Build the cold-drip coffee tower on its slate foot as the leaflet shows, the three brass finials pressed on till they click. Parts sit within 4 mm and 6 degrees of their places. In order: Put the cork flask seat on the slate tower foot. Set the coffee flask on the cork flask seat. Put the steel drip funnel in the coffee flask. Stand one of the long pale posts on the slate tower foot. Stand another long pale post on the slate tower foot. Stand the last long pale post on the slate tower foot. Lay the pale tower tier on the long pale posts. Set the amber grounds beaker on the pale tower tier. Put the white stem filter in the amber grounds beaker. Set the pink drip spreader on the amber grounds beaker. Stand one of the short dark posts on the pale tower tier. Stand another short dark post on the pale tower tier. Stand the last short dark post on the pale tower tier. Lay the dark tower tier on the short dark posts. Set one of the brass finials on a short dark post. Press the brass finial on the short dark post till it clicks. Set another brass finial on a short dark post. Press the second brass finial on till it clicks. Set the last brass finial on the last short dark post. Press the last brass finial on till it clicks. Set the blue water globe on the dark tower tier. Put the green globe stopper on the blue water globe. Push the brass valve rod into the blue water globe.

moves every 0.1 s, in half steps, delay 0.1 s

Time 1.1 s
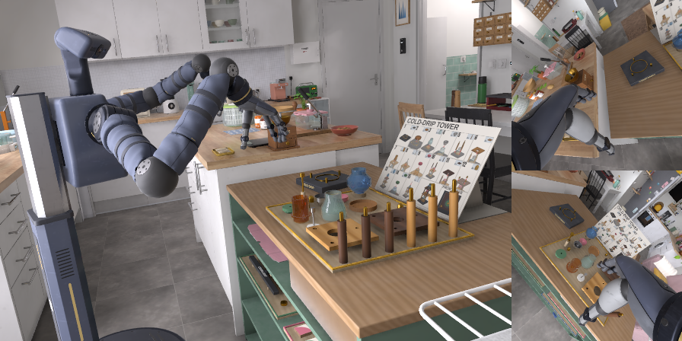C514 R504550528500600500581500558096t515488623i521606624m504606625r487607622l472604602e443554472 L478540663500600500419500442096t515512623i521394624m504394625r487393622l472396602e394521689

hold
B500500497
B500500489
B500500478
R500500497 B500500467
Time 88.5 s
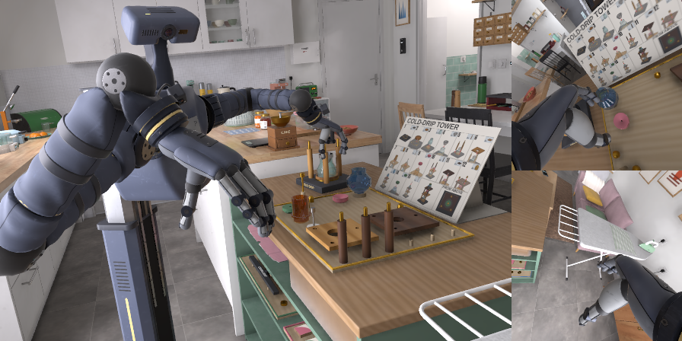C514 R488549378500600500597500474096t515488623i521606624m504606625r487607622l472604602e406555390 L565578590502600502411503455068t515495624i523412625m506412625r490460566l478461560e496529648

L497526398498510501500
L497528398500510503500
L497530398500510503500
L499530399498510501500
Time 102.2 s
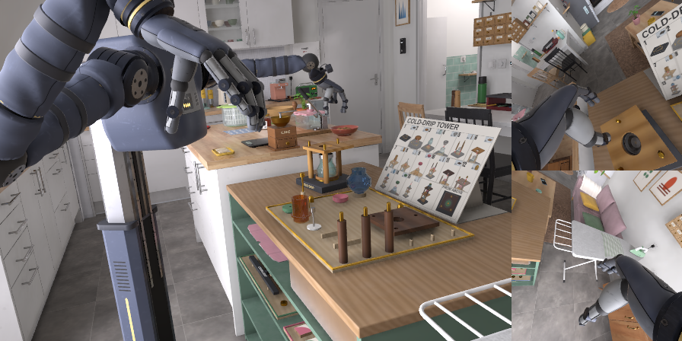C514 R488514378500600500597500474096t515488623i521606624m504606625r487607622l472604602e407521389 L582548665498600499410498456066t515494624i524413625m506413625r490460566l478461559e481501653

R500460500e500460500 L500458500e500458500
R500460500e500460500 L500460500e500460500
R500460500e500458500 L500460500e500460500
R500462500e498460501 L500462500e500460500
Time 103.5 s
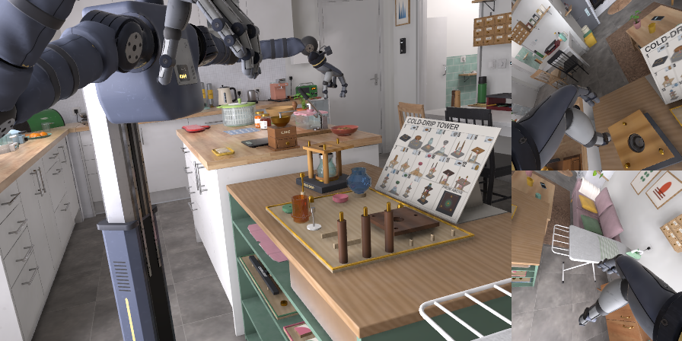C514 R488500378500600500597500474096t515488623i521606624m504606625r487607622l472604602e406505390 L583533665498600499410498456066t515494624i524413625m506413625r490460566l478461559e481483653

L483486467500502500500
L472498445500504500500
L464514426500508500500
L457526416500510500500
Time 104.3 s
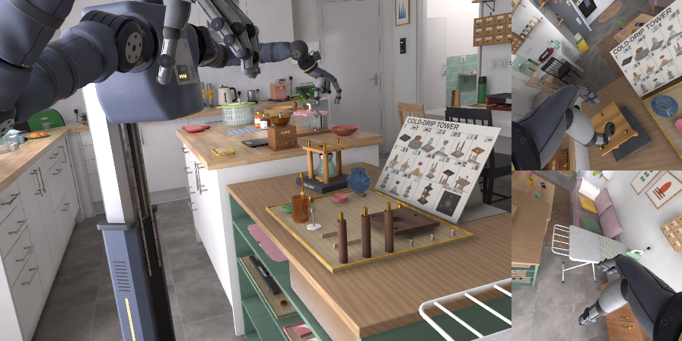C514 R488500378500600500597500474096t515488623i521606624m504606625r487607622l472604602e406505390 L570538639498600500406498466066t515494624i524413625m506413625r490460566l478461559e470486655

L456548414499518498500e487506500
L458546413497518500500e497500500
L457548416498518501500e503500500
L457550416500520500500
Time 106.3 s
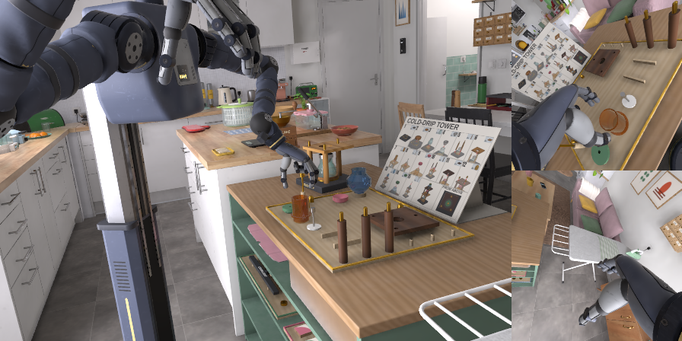C514 R488500378500600500597500474096t515488623i521606624m504606625r487607622l472604602e406505390 L530592558500600500402500520066t515494624i524413625m506413625r490460566l478461559e515502633

hold
hold
hold
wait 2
L502504499e508498494
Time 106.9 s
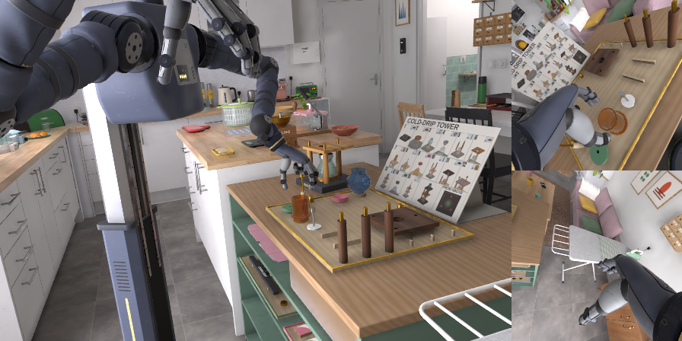C514 R488500378500600500597500474096t515488623i521606624m504606625r487607622l472604602e406505390 L530593558500600500402500520066t515494624i524413625m506413625r490460566l478461559e515502632

L503512497
L503524497502502499500
L502534499
L502538499
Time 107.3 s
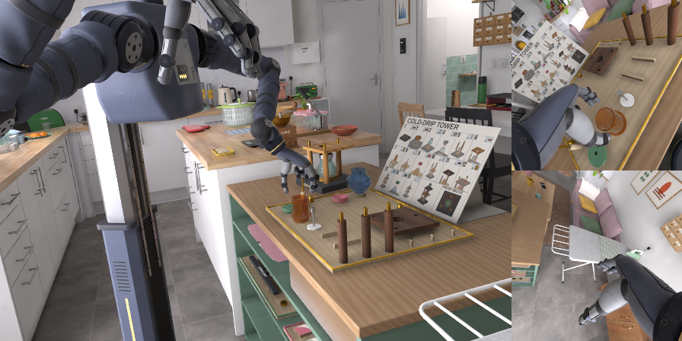C514 R488500378500600500597500474096t515488623i521606624m504606625r487607622l472604602e406505390 L531596558500600500402500521066t515494624i524413625m506413625r490460566l478461559e516503631

L500538500
L500528500
L500518500
L500508500
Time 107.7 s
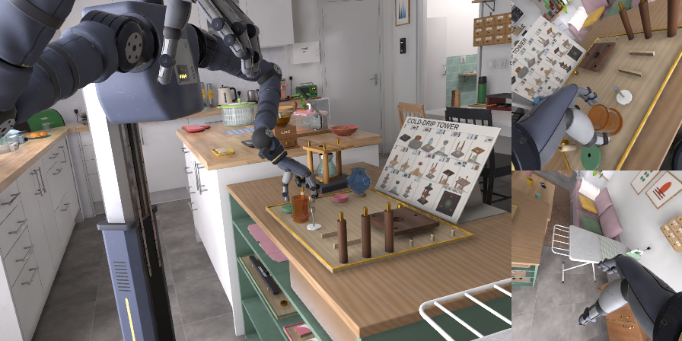C514 R488500378500600500597500474096t515488623i521606624m504606625r487607622l472604602e406505390 L531603558501600500402500521066t515494624i524413625m506413625r490460566l478461559e517508628

hold
hold
Lt500495500i500505500m500505500
hold
Li500505500m500505500
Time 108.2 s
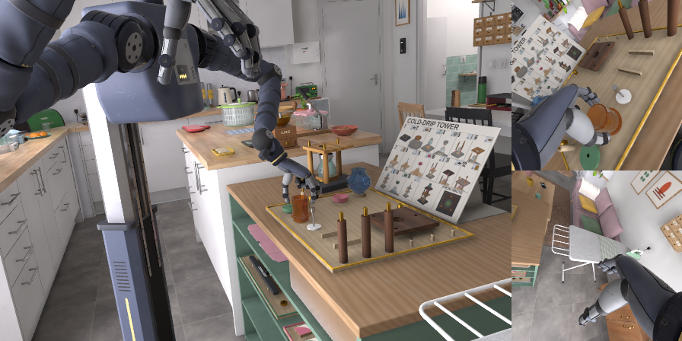C514 R488500378500600500597500474096t515488623i521606624m504606625r487607622l472604602e406505390 L531604558501600500402500521061t516491624i524416625m506416625r490460566l478461559e517509628

Lt499496500i500505500m500505500
Lt499496500i500505500m500505500
Lt500496500i500505500m500505500
Lt500496500i500505500m500505500
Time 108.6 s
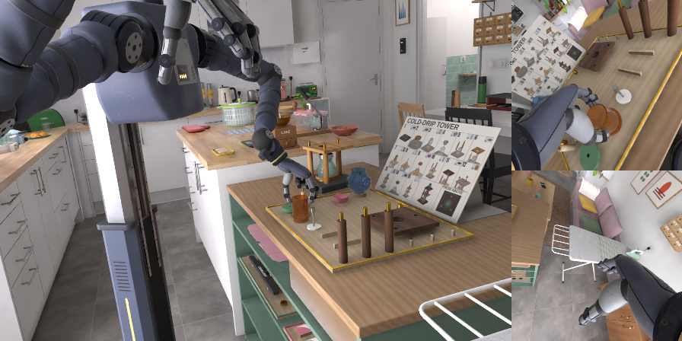C514 R488500378500600500597500474096t515488623i521606624m504606625r487607622l472604602e406505390 L531604558501600500402500521050t515487625i523422625m506422625r490460566l478461559e517508628

Lt500501500i500505500m500505500
Lt500496500i500501500m500501500
Lt501488499i500503499m500503499r500499498l501500498
Lt501481497i499505499m500505498r500500497
Lt501481497i499507499m500507498l501500497
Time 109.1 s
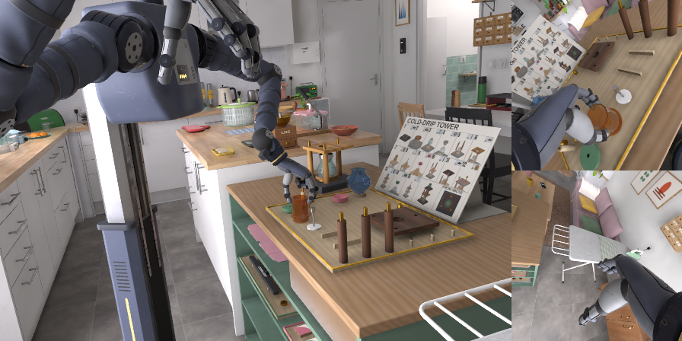C514 R488500378500600500597500474096t515488623i521606624m504606625r487607622l472604602e406505390 L531604558501600500402500521047t515486625i524424625m506424625r490460565l479461558e517508628

L500494500t501482497i499511499m500510498r500500497
L500482500r500500497l500500498
L501464502i499511498l500500498e501476510
L501444507r500500497l500500498e497460521
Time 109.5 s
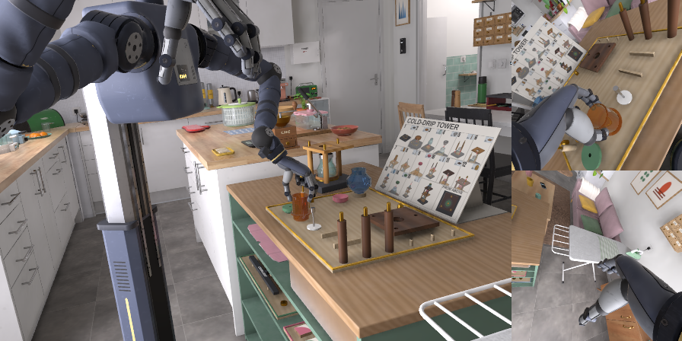C514 R488500378500600500597500474096t515488623i521606624m504606625r487607622l472604602e406505390 L531601558501600500402501521046t515485624i524424626m506424625r491460562l479460556e517508628

L505426519501498502500
L513414534501496502500r499500497l500499498
L520412551500492500500
L526418565500486500500
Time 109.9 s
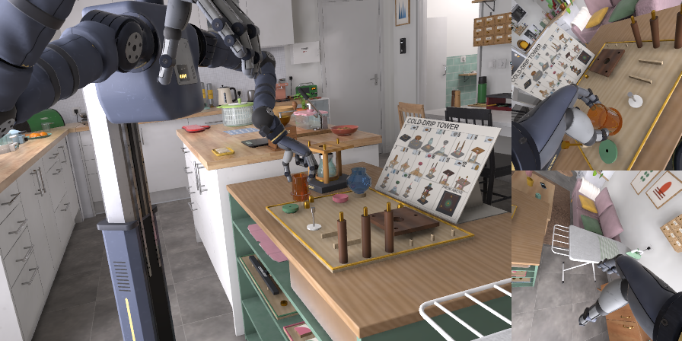C514 R488500378500600500597500474096t515488623i521606624m504606625r487607622l472604602e406505390 L533585563500600501402500519045t515485624i524425625m506425625r490460559l479460553e512497636

L529426575500480500500r500499499l500499498
L531436581500478500500
L534444587500476500500
L536448590500474500500r500499499
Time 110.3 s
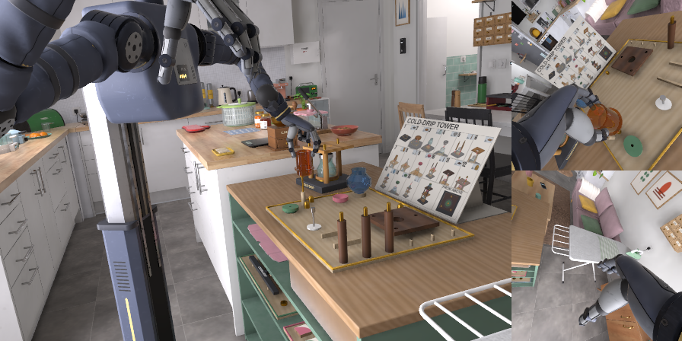C514 R488500378500600500597500474096t515488623i521606624m504606625r487607622l472604602e406505390 L539570580500600501400500504045t515485624i524425625m506425625r490459557l478459551e494486649

L538454591500472500500
L537460594500470500500
L537462594500470500500r500498499e442496509
L537464597502470499500e453500506
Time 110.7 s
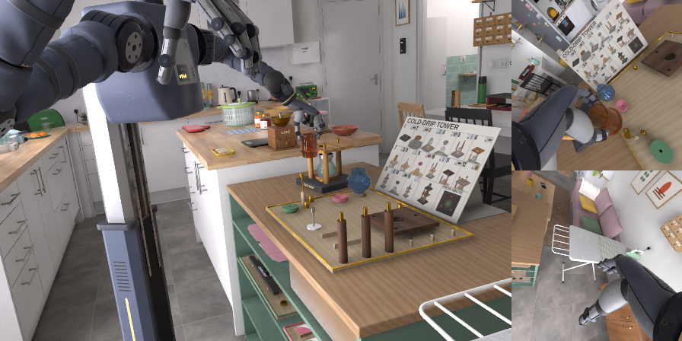C514 R488500378500600500597500474096t515488623i521606624m504606625r487607622l472604602e406505390 L547560600500600500402500483045t515485624i524425625m506425625r490459556l478459551e477481654

L537468597502470499500e464500504
L539470598500470500500e474500501
L540474597500472500500e486502502
L540476600500472500500e494502500
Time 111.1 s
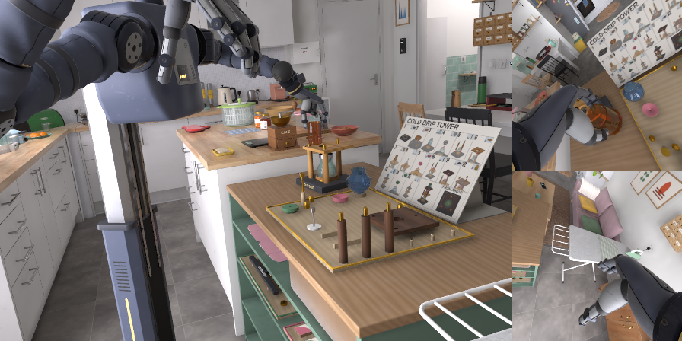C514 R488499378500600500597500474096t515488623i521606624m504606625r487607622l472604602e406505390 L555553622500600500408500461045t515485624i524425625m506425625r490457556l478459551e468481655

L540482600503474500500e503502500
L540488600502476499500e510502499
L539500598500478500500e517502499
L537516597500482500500
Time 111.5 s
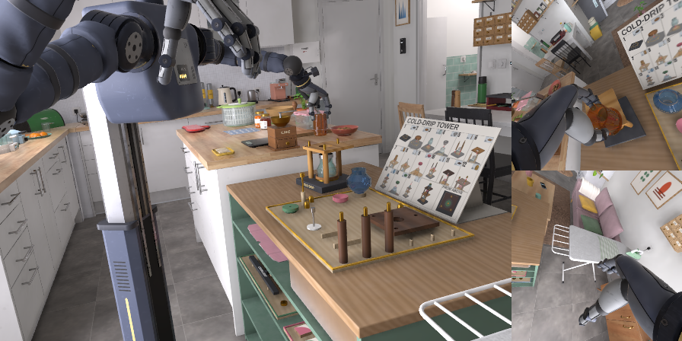C514 R488500378500600500597500474096t515488623i521606624m504606625r487607622l472604602e406505390 L564550643500600500417499444045t515485624i524425625m506425625r490457556l478459551e468482655

L531534581502486499500
L521550556
L513550531
L503538513
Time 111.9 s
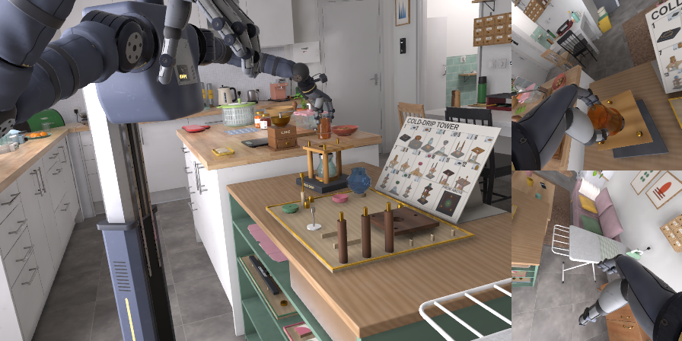C514 R488499378500600500597500474096t515488623i521606624m504606625r487607622l472604602e406505390 L570558659499600500422499438045t515485624i524425625m506425625r490457556l478459551e474482654

L500522503
hold
hold
L499498498500498500500
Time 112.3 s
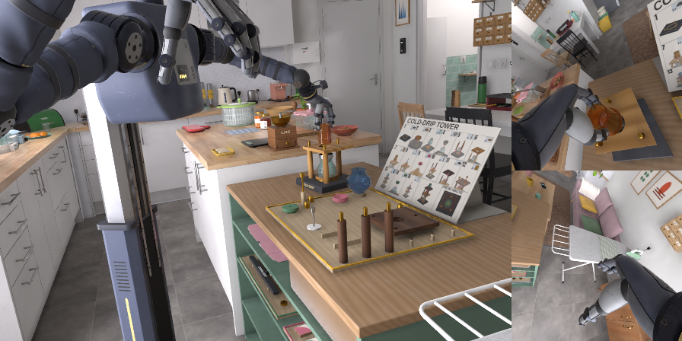C514 R488500378500600500597500474096t515488623i521606624m504606625r487607622l472604602e406505390 L570563660500600500422500438045t515485624i524425625m506425625r490457556l478459551e477482654

hold
L502500499
hold
hold
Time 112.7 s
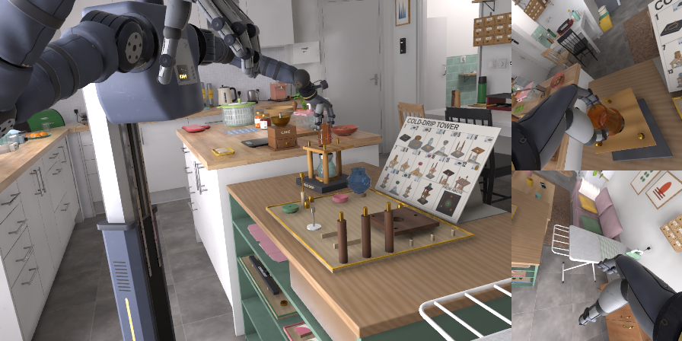C514 R488500378500600500597500474096t515488623i521606624m504606625r487607622l472604602e406505390 L570563660500600500422500437045t515485624i524425625m506425625r490457556l478459551e477482654

hold
L499504498
L500512497502500499500
L502518499
L500520500
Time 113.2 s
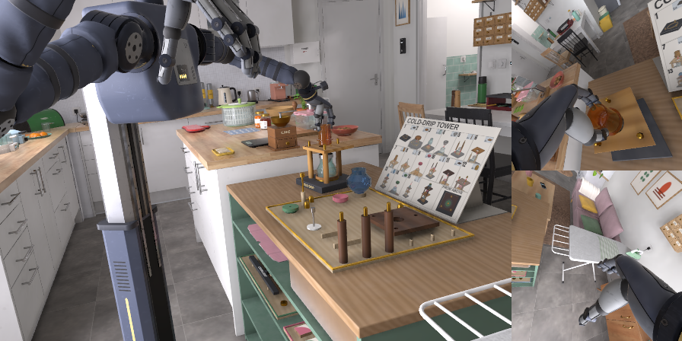C514 R488500378500600500597500474096t515488623i521606624m504606625r487607622l472604602e406505390 L570564660500600500422500437045t515485624i524425625m506425625r490457556l478459551e478482654

L500522500
L500522500
L500516500
L499510498
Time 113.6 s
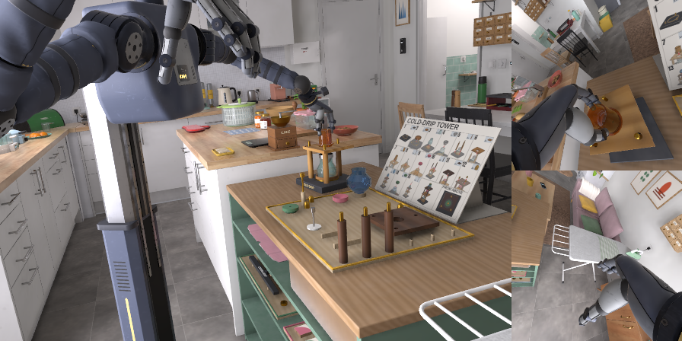C514 R488500378500600500597500474096t515488623i521606624m504606625r487607622l472604602e406505390 L570569660500600501422501437045t515485624i524425625m506425625r490457556l478459551e480482653

hold
hold
hold
hold
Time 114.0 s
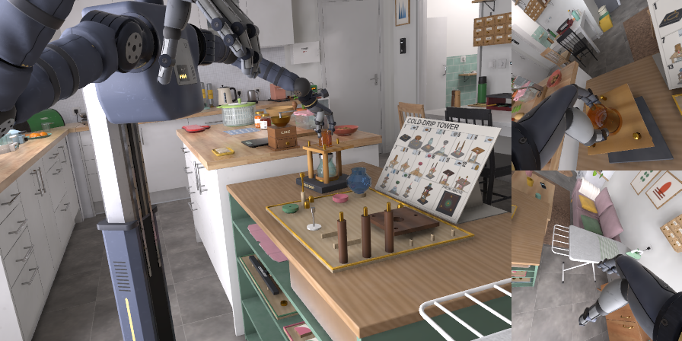C514 R488500378500600500597500474096t515488623i521606624m504606625r487607622l472604602e406505390 L570570659500600501422501437046t515485624i524425625m506425625r490457556l478459551e481482653

Lt500491499i499505500m500505499
Lt499500500i500501500m500501500
L500498500t500501500i500499500m500498500
Lt500502500i500497500m500497500
L500498500t500503500i500496500m500496500
L500494500t500506500i500493500m500493500r500501502l500501501
L500486500t500504500r500503503l501503503
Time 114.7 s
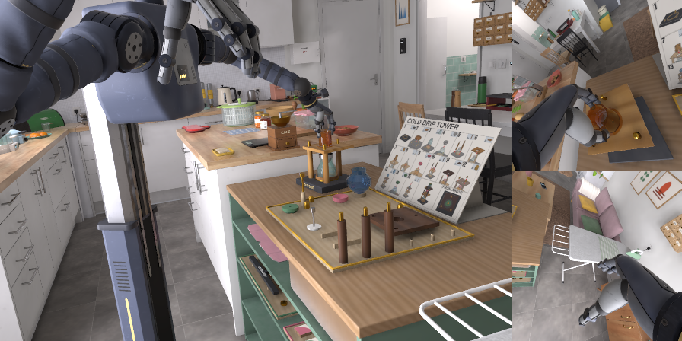C514 R488500378500600500597500474096t515488623i521606624m504606625r487607622l472604602e406505390 L570570659500600501422501437052t515488624i524422626m506422626r490457556l478459551e481482653

L500478500t500501500r500502506l501502505
L500464500r500501504
L500452500
L500458500r500500502l500500502
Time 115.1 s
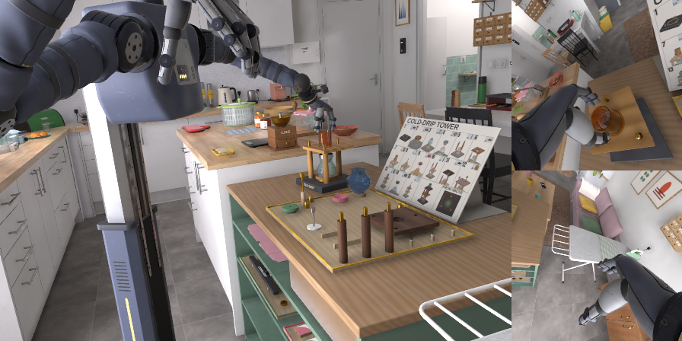C514 R488500378500600500597500474096t515488623i521606624m504606625r487607622l472604602e406505390 L570565660500600501422501437061t515492624i524416626m506416625r490459561l479461555e478482654

L500472500
L500486500r500500502l500500502
L500496500r500500502l500500502
Lr500500502
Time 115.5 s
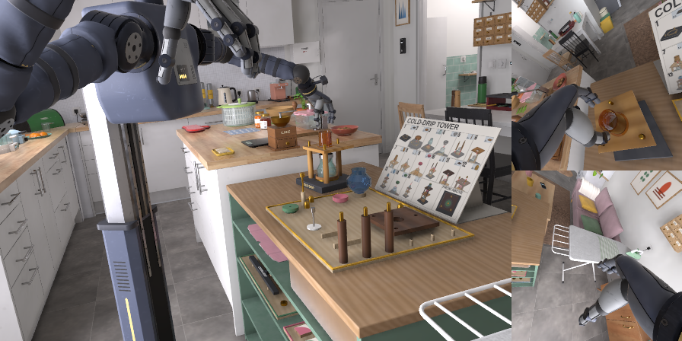C514 R488500378500600500597500474096t515488623i521606624m504606625r487607622l472604602e406505390 L570558660500600501422501437060t515491624i524416626m506416625r490459563l479461557e476481654

Lr500500502
Ll500500501
Lt500502500i499496500m499505498
Lt500508501i496489501m499519489
Lt500516500i494483500m499537469
Lt500518498i494484498m500533460
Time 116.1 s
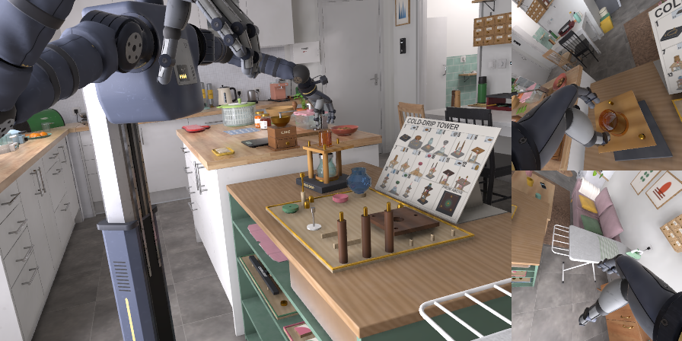C514 R488500378500600500597500474096t515488623i521606624m504606625r487607622l472604602e406505390 L570558660500600501422501437062t515494625i523411626m506424622r490459566l478461560e476481654

Li495490497m501518463
hold
Lm501501492
Lm500501497
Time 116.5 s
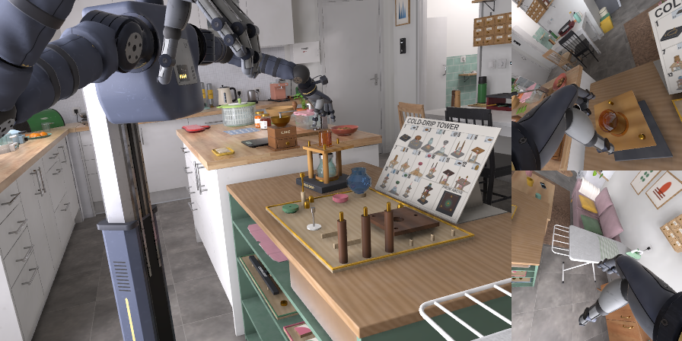C514 R488500378500600500597500474096t515488623i521606624m504606625r487607622l472604602e406505390 L570558660500600501422501437070t515511623i516397625m506456577r490459566l478461560e476481654

hold
Lt501498501i500501500m500500499
L499494498t500486502i499509501
L498484494t500483501i499512500
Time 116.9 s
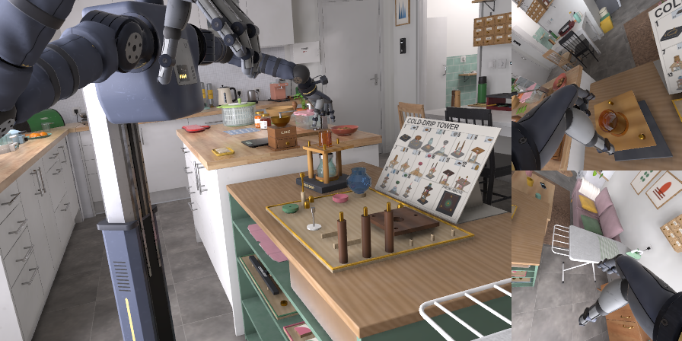C514 R488500378500600500597500474096t515488623i521606624m504606625r487607622l472604602e406505390 L570558659500600501422501437068t515511623i515400625m506457574r490459566l478461560e476481654

L493480477500502500500t500487500i500507499
L487482453500504500500t500491499i500503498e488504502
L482490432501508502500t500487500i500508499e490504501
L477500414500514500500t500486500i500512500e493502501
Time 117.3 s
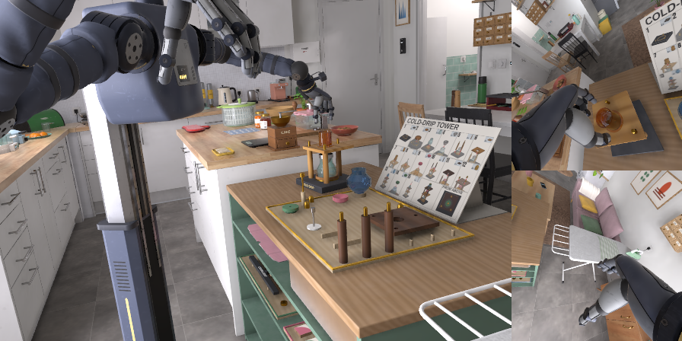C514 R488500378500600500597500474096t515488623i521606624m504606625r487607622l472604602e406505389 L568555652500600501421501439045t515493624i515410625m506457574r490459566l478461560e473481655

L474512404498520501500t500488500i500512500e497500500
Re501500502 L473520403498522501500t500491500i500512500e503502500
L473524403500524500500t500499500i500504500
L473524403500526500500t501487497i502515497m500500498r500500498l501499498
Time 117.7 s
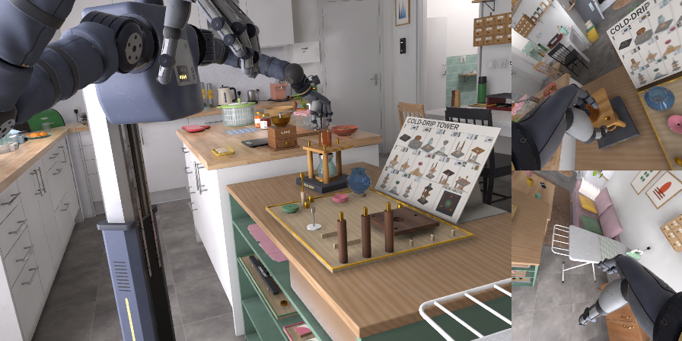C514 R488499378500600500597500474096t515488623i521606624m504606625r487607622l472604602e407505389 L563557632500600501413501451022t515479624i515426625m506457574r490459566l478461560e473482655

L473528403498528501500t500498500i500504500m499500500r500500501l501500500
L473528403498530501500t500499500i500502500m500500501r500500501
L473530403498532501500t501489498i501511498m500500499r500500499l500500499
L474530404498532501500t500501500i500501500m500500501r499500500l500500501
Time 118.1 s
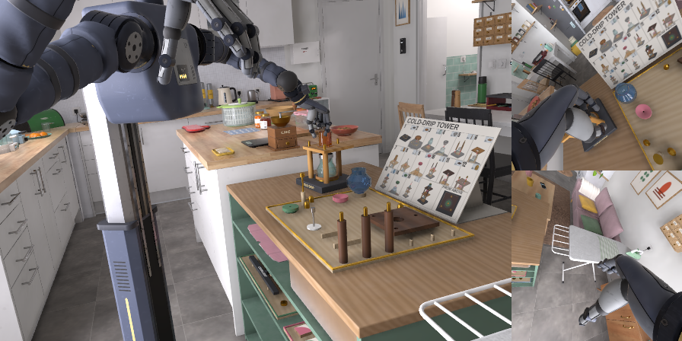C514 R488500378500600500597500474096t515488623i521606624m504606625r487607622l472604602e407505390 L557563610500600501404500471016t515475624i515431625m506457574r490460566l479461559e478482654

L474532404498532501500t501492498i501508498m500500499r500500499l500500499
L473532405500532500500t499507502i499492502m500500501r500500501l500500501
L473532405500532500500
L474534404498532501500
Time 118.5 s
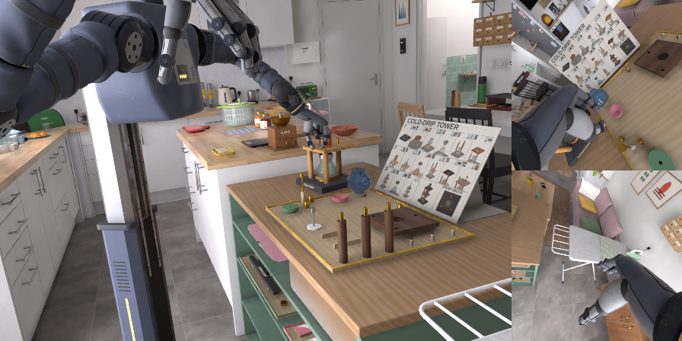C514 R488500378500600500597500474096t515488623i521606624m504606625r487607622l472604602e407505390 L551570590500600501400500495010t515471624i516435625m506457574r490460565l479461559e489484651

L474534404498530501500t500503500e573520465
L473534405499530498500e576520457
L475534406499528498500
L474538407498526501500
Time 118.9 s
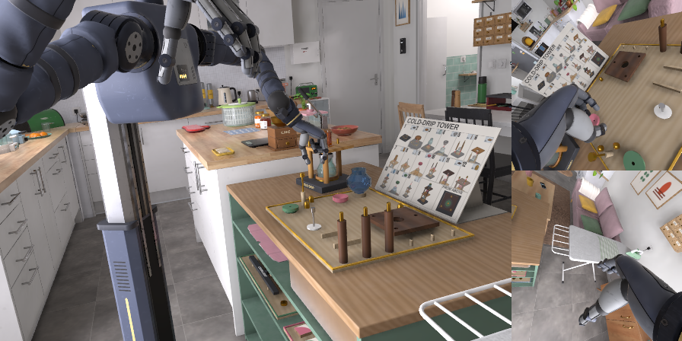C514 R488499378500600500597500474096t515488623i521606624m504606625r487607622l472604602e407505390 L546578569500600501402500518017t515475624i515431626m506457574r490460566l479461560e504488643

L474540410500524500500
L475540411500520500500
L478540422500516500500e554540434
L483540436498512501500e542534441
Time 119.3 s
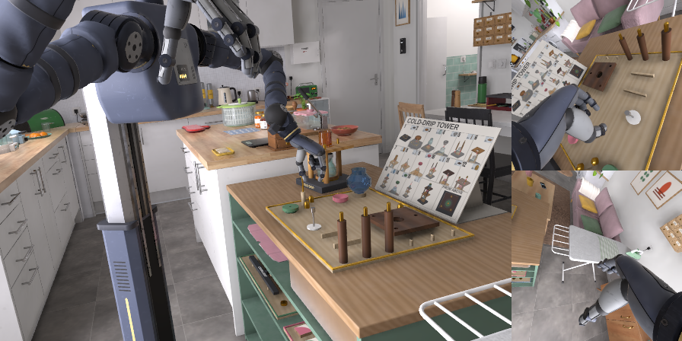C514 R488500378500600500597500474096t515488623i521606624m504606625r487607622l472604602e407505390 L540587549500600501406500534017t515476624i515431626m506457574r490460566l479461560e519498630

L488534458500508500500
L492526475
L497516490
hold
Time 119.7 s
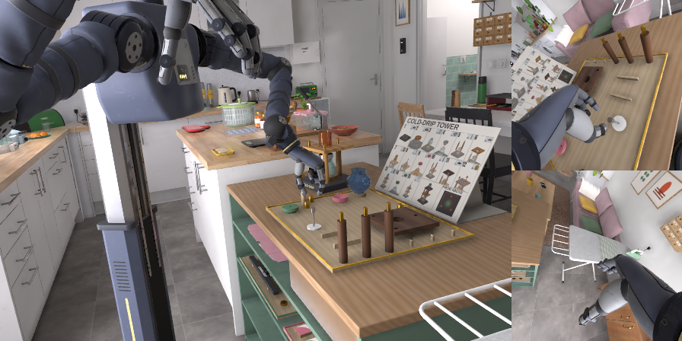C514 R488500378500600500597500474096t515488623i521606624m504606625r487607622l472604602e407505390 L538593540500600501408500539017t515476624i515431626m506457574r490460566l479461560e525504620

hold
hold
hold
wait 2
L500506500
